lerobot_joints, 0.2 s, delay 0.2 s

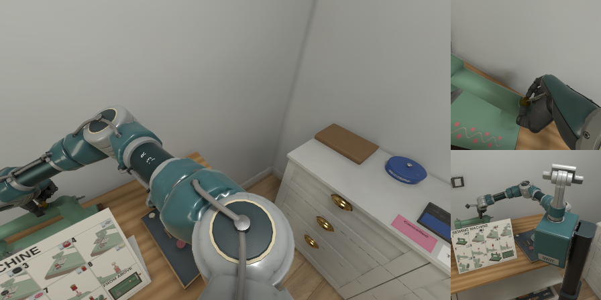R joints 87 37 -109 67 54 -67 93, 700 -308 199, 1 -3 -100, 66 -75 3, 13, tips 19 28 106, 17 66 108, 7 45 69, -10 42 62, -21 40 56. Torso joints 785. Base. Head -80 43. Camera 69 -86 752, 12 -72 -68, -99 -17 0
{"j1.pos": 86.9, "j2.pos": 37.5, "j3.pos": -109.5, "j4.pos": 66.8, "j5.pos": 54.4, "j6.pos": -66.6, "j7.pos": 92.9, "grip.pos": 13, "thumb_x.pos": 19.3, "thumb_y.pos": 27.9, "thumb_z.pos": 106.4, "index_x.pos": 17.4, "index_y.pos": 65.8, "index_z.pos": 108.5, "middle_x.pos": 6.6, "middle_y.pos": 45.1, "middle_z.pos": 69.5, "ring_x.pos": -9.9, "ring_y.pos": 41.6, "ring_z.pos": 62.2, "little_x.pos": -21.0, "little_y.pos": 40.3, "little_z.pos": 56.2, "t1.pos": 785.4, "forward.pos": 0.0, "left.pos": 0.0, "turn_left.pos": 0.0, "pan.pos": -80.1, "tilt.pos": 42.7}

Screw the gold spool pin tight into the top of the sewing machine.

{"j1.pos": 86.9, "j2.pos": 37.5, "j3.pos": -109.5, "j4.pos": 66.9, "j5.pos": 54.4, "j6.pos": -66.7, "j7.pos": 92.9, "grip.pos": 7, "thumb_x.pos": 4.8, "thumb_y.pos": 32.0, "thumb_z.pos": 106.6, "index_x.pos": 29.4, "index_y.pos": 60.7, "index_z.pos": 108.6, "middle_x.pos": 6.6, "middle_y.pos": 45.1, "middle_z.pos": 69.2, "ring_x.pos": -10.0, "ring_y.pos": 41.5, "ring_z.pos": 61.8, "little_x.pos": -20.7, "little_y.pos": 40.3, "little_z.pos": 56.3, "t1.pos": 785.4, "forward.pos": 0.2, "left.pos": 0.1, "turn_left.pos": 0.0, "pan.pos": -80.1, "tilt.pos": 42.7}
